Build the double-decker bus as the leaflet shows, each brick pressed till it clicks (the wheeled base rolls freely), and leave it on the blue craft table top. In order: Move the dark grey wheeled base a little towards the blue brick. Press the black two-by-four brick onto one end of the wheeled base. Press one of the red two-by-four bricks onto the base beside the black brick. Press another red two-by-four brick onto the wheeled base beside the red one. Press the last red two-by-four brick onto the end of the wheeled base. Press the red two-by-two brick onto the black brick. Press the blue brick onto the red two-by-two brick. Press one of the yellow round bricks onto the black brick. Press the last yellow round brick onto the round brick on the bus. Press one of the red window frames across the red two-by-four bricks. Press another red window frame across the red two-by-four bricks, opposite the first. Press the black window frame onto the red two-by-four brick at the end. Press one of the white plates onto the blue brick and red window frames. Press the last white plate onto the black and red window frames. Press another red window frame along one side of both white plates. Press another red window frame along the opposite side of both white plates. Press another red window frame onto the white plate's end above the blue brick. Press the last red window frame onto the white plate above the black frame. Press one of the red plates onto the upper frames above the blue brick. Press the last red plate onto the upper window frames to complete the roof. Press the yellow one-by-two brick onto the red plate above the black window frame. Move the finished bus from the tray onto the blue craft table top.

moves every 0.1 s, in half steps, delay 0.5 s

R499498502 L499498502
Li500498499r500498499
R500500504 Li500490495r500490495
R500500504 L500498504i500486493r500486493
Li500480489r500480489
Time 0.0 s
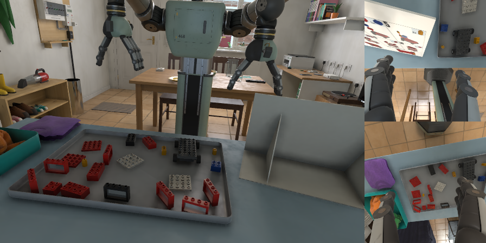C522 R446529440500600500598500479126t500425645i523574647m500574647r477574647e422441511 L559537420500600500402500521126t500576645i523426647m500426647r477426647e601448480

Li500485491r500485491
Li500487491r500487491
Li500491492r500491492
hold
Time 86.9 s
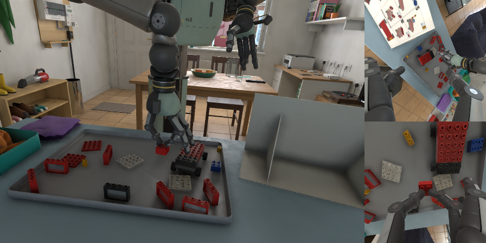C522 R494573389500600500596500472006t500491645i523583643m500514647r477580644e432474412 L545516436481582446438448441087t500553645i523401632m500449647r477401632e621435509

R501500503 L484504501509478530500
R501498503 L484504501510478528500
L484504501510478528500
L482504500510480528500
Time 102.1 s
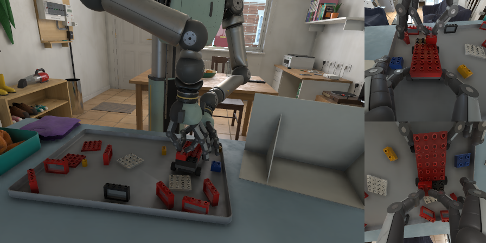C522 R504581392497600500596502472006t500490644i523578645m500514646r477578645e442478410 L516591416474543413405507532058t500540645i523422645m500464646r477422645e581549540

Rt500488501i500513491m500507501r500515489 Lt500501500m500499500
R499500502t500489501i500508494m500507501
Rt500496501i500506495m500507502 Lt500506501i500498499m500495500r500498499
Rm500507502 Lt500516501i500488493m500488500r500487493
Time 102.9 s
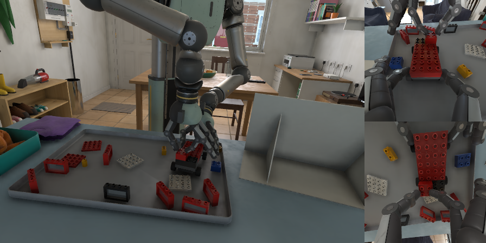C522 R504581392497600500596502472021t500478645i523599632m500517645r477602630e442478410 L516591416474543414405507532062t500541645i523422645m500462646r477422645e581549540

Lt500497499i500496497
Rm500507503 Lt500496500
R507496504 Lt500497500i500496497r500496497
R513486505m500507503 Lt500497500i500496496r500496496
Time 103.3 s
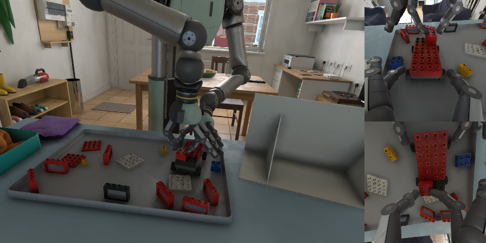C522 R504581392497600500596502472021t500478645i523602629m500517646r477603629e442478410 L516591416474543414405507532094t500561646i523405636m500449647r477405636e581549540

R521480507500498500500m500501501 L499496506t500497500i500496496r500496496
R528480508498494499500m500496499 L497492519t500496500r500497497
R525486509498486499500m500495498 L491486534t500496500
R521492507500476500500 L484482548t500497500
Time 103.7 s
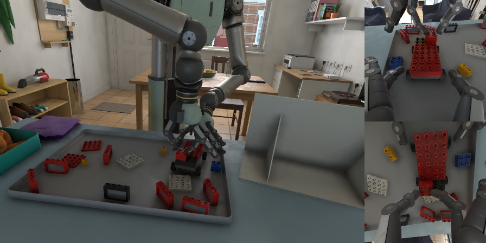C522 R504581392498600500596502472024t500479645i523602629m500521647r477603629e442478410 L516591416474543414405508532093t500559645i523401633m500448647r477401633e581549540

R519496508500468500500t500499500m500499499 L467478557e498504530
R517498507500466500500 L448474561498500499500e483508527
R516500504500466500500 L435474554e470510523
R518500505500466500500 L432478543e459512513
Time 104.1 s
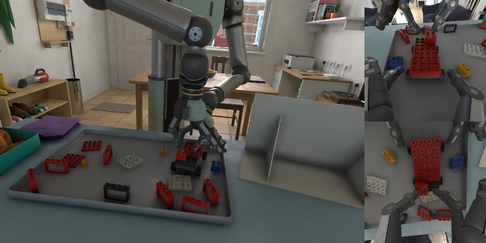C522 R509578393498600500597502475025t500479645i523603629m500522648r477603629e445477409 L516590418474543414405507532090t500556645i523401633m500448647r477398629e581549543

R517500507500466500500 L441482530e461508505
R517500507500466500500 L455488521
R518502505500466500500 L473492513
R518502505501466498500
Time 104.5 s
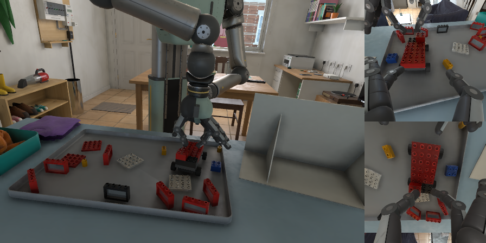C522 R513577394498600499600502501024t500479645i523603629m500520647r477603629e449476409 L505585432474543413406508532088t500554645i523401633m500448647r477398629e578551550

R517502507501466498500 L498498504
R517502507500466500500
R517504507500466500500e523494499
R517504507500466500500
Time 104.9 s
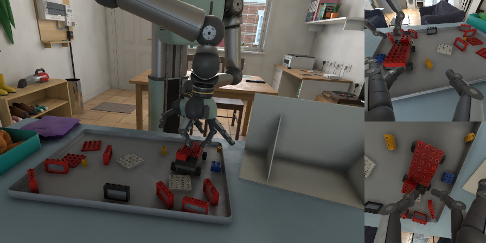C522 R516578395498600499596502527024t500478645i523603629m500520647r477603629e452476408 L495582436475543413406508532088t500554645i523401633m500448647r477398629e571552551

R515502506498468499500
R515504506500466500500
R515504506500466500500
R517504507500466500500
